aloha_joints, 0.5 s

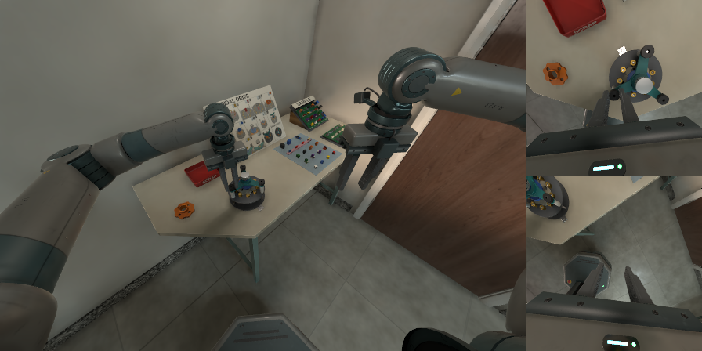R joints 105 56 -85 131 -72 98 -104, 439 -263 1008, 0 0 -100, 0 -100 0, 50. L joints 79 26 -76 105 82 -101 100, 576 83 874, 1 0 -100, 39 -92 0, 23. Torso joints 624. Base. Camera 138 -6 1352, 71 -5 -70, -7 -100 0
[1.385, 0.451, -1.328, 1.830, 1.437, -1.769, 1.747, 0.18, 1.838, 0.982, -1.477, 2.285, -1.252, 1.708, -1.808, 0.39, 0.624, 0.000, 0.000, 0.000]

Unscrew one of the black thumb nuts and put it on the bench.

[1.439, 0.461, -1.401, 1.829, 1.480, -1.705, 2.255, 0.30, 1.838, 0.983, -1.476, 2.285, -1.251, 1.708, -1.809, 0.39, 0.624, 0.000, 0.000, 0.000]
